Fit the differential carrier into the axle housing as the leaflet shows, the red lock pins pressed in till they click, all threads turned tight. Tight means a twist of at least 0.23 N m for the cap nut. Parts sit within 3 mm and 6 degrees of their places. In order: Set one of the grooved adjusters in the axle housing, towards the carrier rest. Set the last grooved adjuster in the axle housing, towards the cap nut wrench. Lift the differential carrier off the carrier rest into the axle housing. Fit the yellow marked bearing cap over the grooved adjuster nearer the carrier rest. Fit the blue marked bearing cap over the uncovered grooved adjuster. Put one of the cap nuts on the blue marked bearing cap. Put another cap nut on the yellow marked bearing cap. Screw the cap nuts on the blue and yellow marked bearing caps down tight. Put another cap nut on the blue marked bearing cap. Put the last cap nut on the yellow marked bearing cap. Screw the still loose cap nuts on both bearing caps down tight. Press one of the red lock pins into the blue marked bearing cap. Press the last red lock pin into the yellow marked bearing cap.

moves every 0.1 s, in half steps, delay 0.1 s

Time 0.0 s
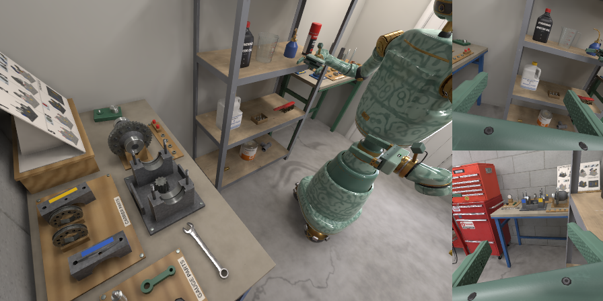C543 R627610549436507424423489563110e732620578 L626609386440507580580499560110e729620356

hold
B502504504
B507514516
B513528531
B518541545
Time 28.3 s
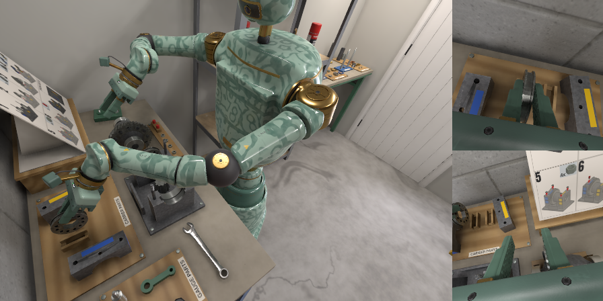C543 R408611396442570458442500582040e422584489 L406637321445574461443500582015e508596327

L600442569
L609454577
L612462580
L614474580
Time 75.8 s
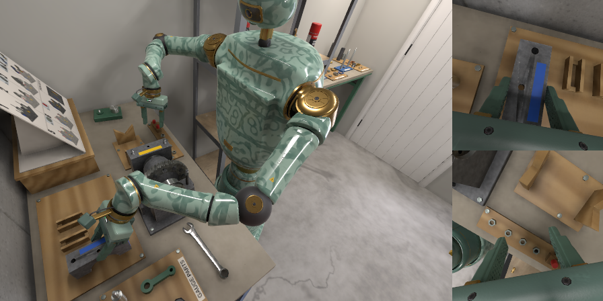C543 R436645429497599483402500518060e434589511 L426654306452580465442501581050e525609315

L523342527
L526350532
L533364539
L539370551
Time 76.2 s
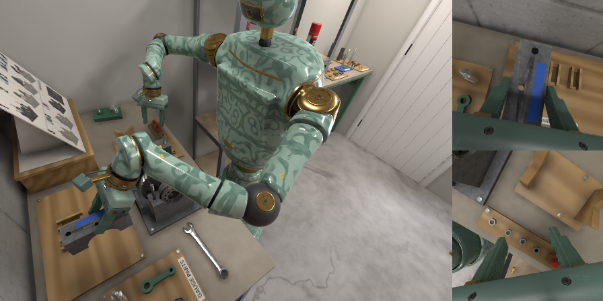C543 R436645429497599483402500518060e434589511 L433624313452580465442501581050e526597309

L548400575499502506500
L555432599
L560464614
L562478617
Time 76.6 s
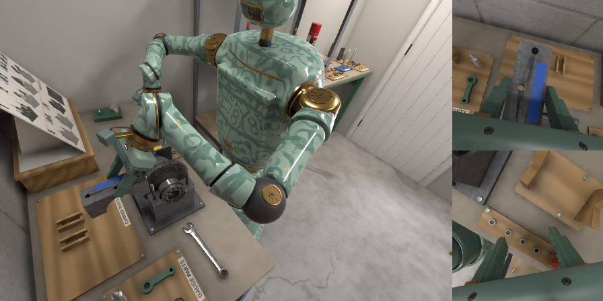C543 R437645429497599483402500518060e434589511 L444611331451580465442500581050e525590307

L559486612
L555486603
L544486582
L532488562
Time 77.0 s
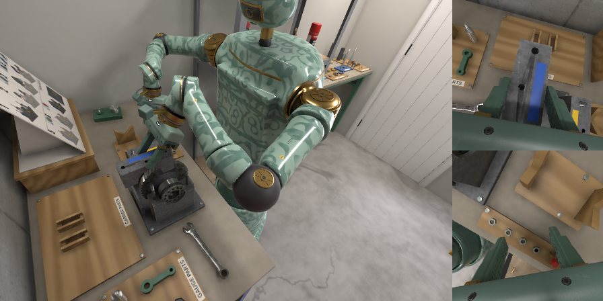C543 R437645429497598483402500518060e434589511 L456612351451580465442500582050e520582310

L518486534
L505486513497500504500
hold
hold
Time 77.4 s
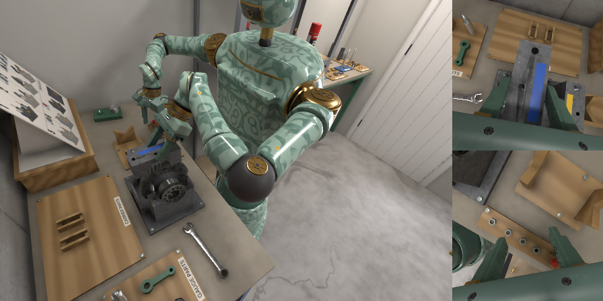C543 R437645429497599483402500518060e434589511 L457612355451580465442500582050e518580311

hold
L504486503
L505484503
hold
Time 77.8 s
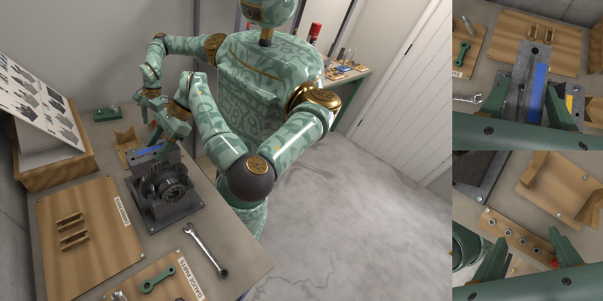C543 R437645429497598483402500518060e434589511 L457612355450579465442500582050e518579311

L505486503497500504500
hold
hold
hold
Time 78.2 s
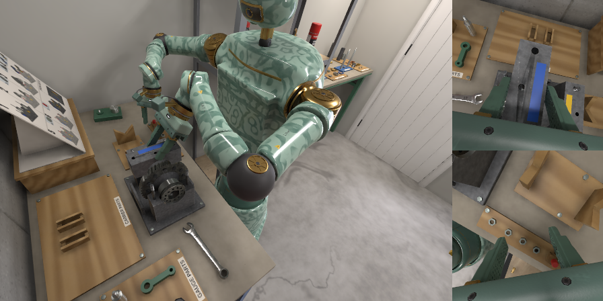C543 R437645429497599483402500518060e434589511 L458611355450579464442500582050e518579311

L525494489500500502500
L546498477500500500500
L557502469
L550502473500500500500e545516470
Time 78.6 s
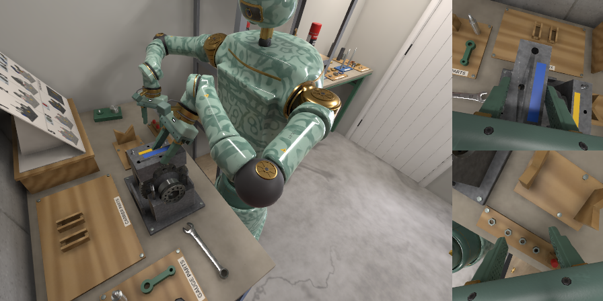C543 R437645429497598483402500518060e434589511 L465613351450579465442500582050e524579306

L531508486e530526482
L513514497e514522493
L504514503e505514497
L504510503e502510500
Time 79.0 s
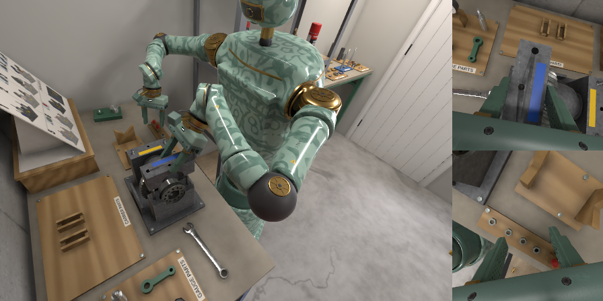C543 R437645429497599483402500518060e434588511 L468617349451580465443500582050e528585304

L504506503e502508498
L505506503e502508498
L504502503e500502500
Le500498498
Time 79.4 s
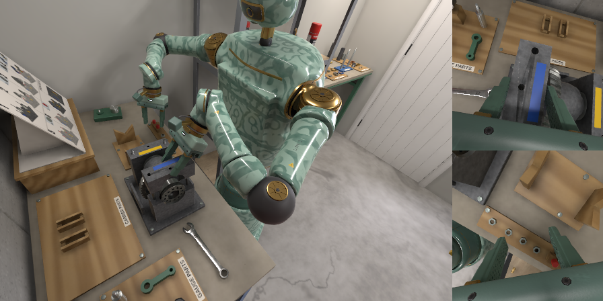C543 R437645429497599483402500518060e434588511 L469620349451580465442500582050e529588305

L504488503500500502500e500492498
Le500492498
Le500492498
Le498490498
hold
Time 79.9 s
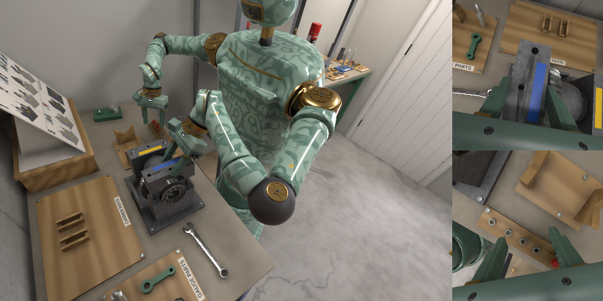C543 R437645429497599483402500518060e434588511 L468620349451580466442500582050e529588305

L504494503
L504512501
L504536499500500502500
L504548499502500502500
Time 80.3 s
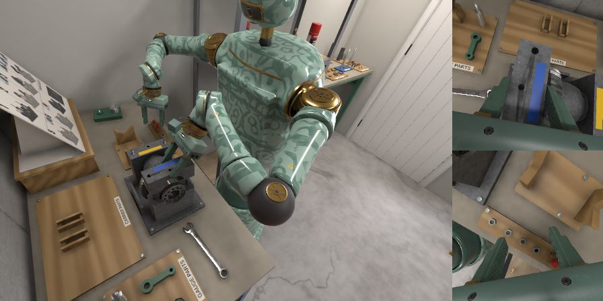C543 R437645429497598483402500518060e434588511 L468622349451580466443500582050e529590305

L504548499
L504544501500500502500
L504536499
L504518499
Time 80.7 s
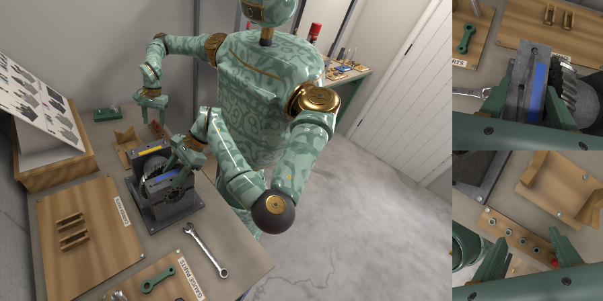C543 R437645429497598483402500518060e434588511 L468635349450580467443498582050e534601306

hold
hold
hold
L504492501500500502500
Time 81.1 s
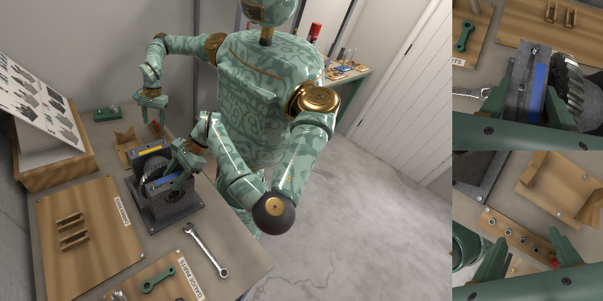C543 R437645430497598483402500518060e434588511 L468636349449579466443498582050e534602306

hold
hold
hold
L504490503
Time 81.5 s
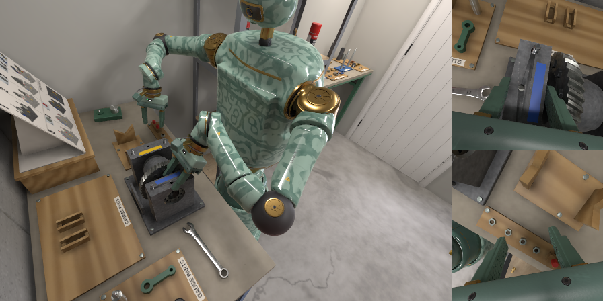C543 R437645429497598483402500518060e434588511 L468636349449579466443498582050e534602306

hold
hold
hold
L504490503500500502510
L502498500500500500504
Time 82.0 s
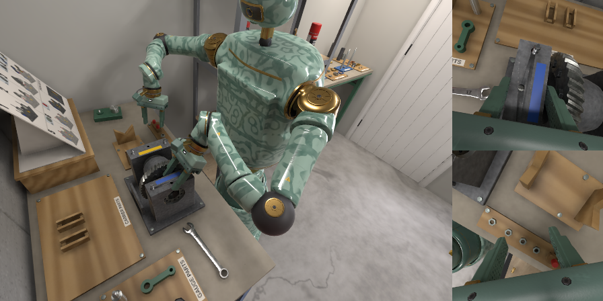C543 R437645429497598483402500518060e434588511 L468636349449579466443498582050e534601306

hold
hold
hold
L504482501500500498500
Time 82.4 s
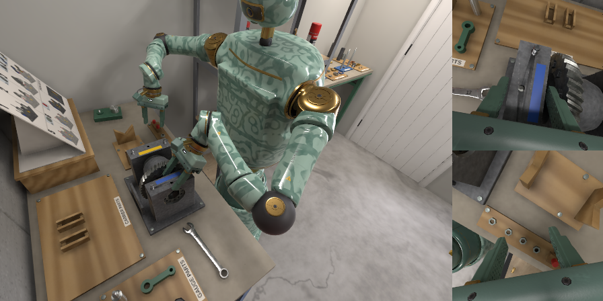C543 R437645430497598483402500518060e434588511 L468635349449579466443498582054e534601306

L504448499
L506430493502492498500
L511432484503480496500
L521450476506458493500
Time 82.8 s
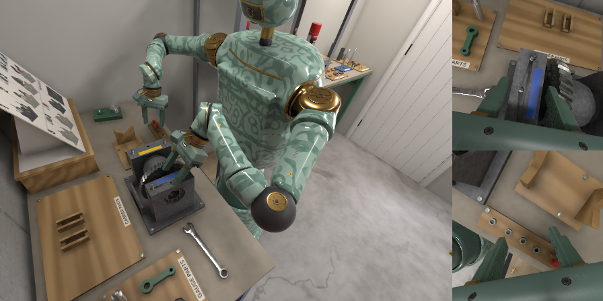C543 R437645430497598483402500518060e434588511 L469625348451580465440498580054e531590304

L526470471511428488500
L531488468515408489500
L531500466516402491500
L534508464518402493500
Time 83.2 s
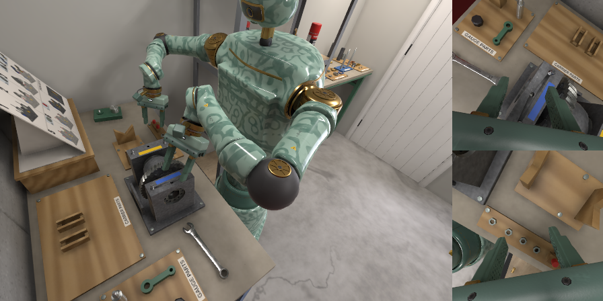C543 R437645430497598483402500518060e434588511 L475620341478586454408498539054e525568306

L532514464519404496500e508460500
L531516466519404498500e516480493
L531518466518404502500e525488487
L531516466515404505500e537494479
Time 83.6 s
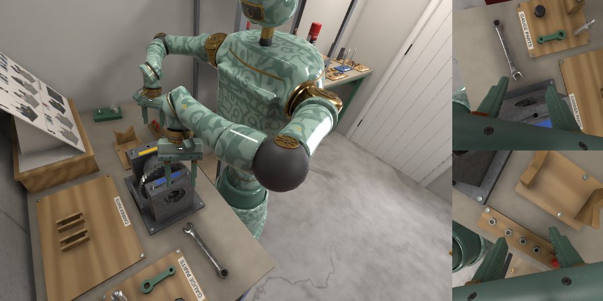C543 R437645429497598483402500518060e434588511 L481624334512592463405500470054e528562305

L531516466514404509500
L531518466512404511500
L530518465510404512500
L530518465507406514500
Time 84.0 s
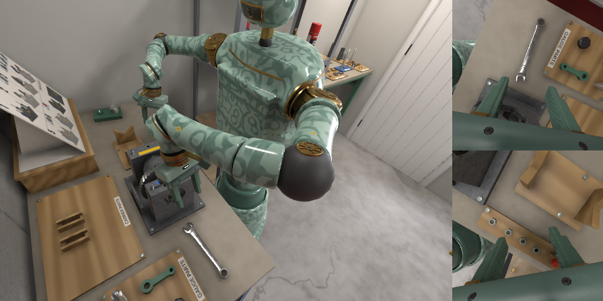C543 R437645429497598483402500518060e434589511 L488628327523596486447500415054e539563299

L532516464505406517500
L532518464501404516500
L531518466497404516500
L531518466495406515500
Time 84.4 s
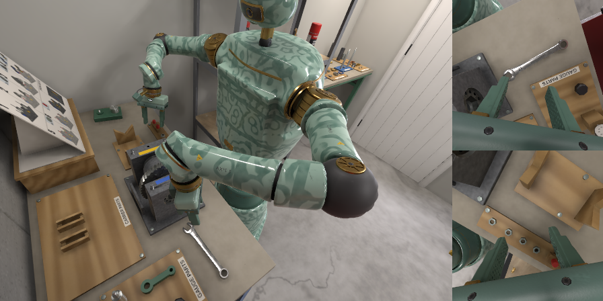C543 R437644429497598483402500518060e434589511 L494632319515599502515500401054e555564294

L531516466493406515500
L531516466489406514500
L529518467487408512500
L521512478491434506500
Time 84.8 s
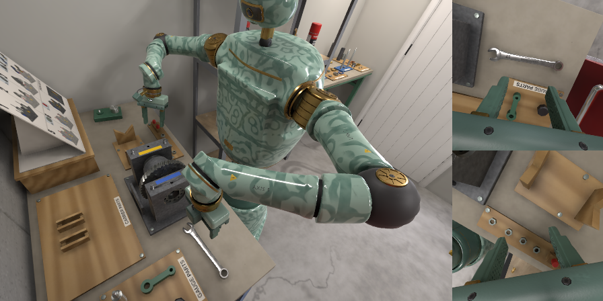C543 R437645429497598483402500518060e434589511 L501635312502600502574500433054e569566293

L510504490495468503500
L502500498
hold
hold
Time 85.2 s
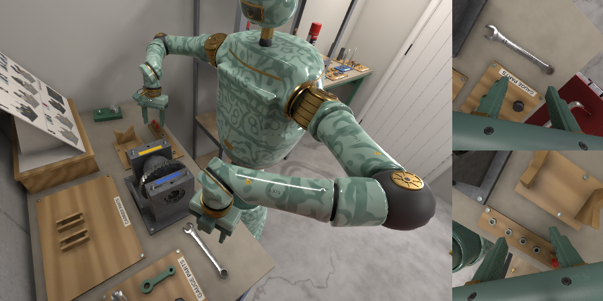C543 R437645429497598483402500518060e434589511 L502637310499600499587500451054e572566293

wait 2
L500502498
L500504498
L500502500
hold
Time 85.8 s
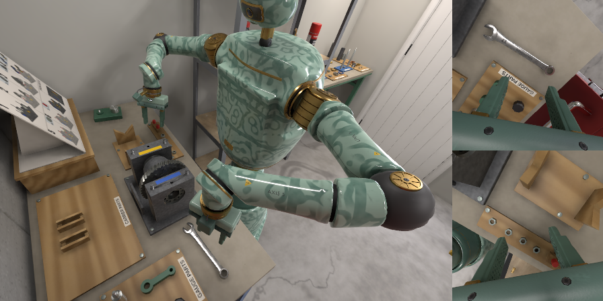C543 R437645429497598483402500518060e434589511 L502637309499600499587500451054e571566293

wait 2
R502492500e502496500 L500490500e502500500
R502478500e504486501 L502476500e504492503
R502462500e506474501 L502462500e505478503
R502448500e506466501 L502450500e507470506
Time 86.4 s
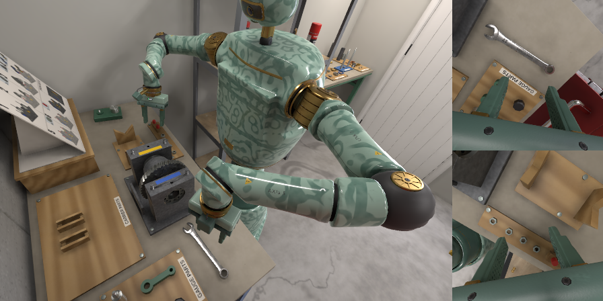C543 R437641429497598483402500518060e435586511 L502634309499600499587500450054e572564293

R500448502e506462501 L502450502e505466505
R500458500e506466501 L500458500e503468505
R500464500e506466499 L500462500e501468504
R500460500e506464499 L500460500e503466505
